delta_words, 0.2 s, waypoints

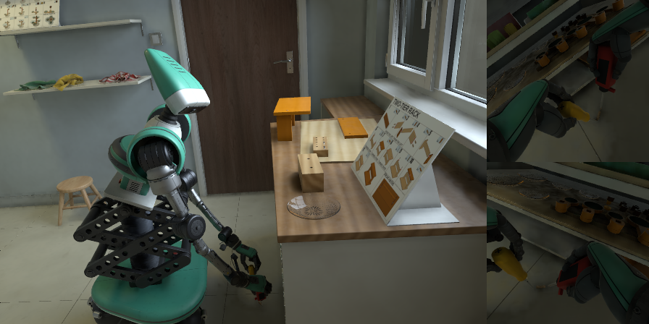R -29 1139 1338, 2 90 44, 100 -6 6, 27, tips -4 24 121, 21 58 123, 5 74 125, -12 77 121, -28 70 109. L -59 1130 1456, 11 97 -19, -96 16 25, 16, tips 14 -30 124, 24 -64 126, 5 -58 124, -10 -43 56, -22 -42 50. Base. Camera 1291, -3 36 93, 100 9 0

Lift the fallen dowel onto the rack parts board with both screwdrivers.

R right 1 down 1 away 1 tipaway 0 close 15t514544481i498492497m501478491r500493499l507499499 L right 1 down 1 near 1 tipaway 0 close 15t507457477i495534481m501514493r500500500l501500501 B500500500
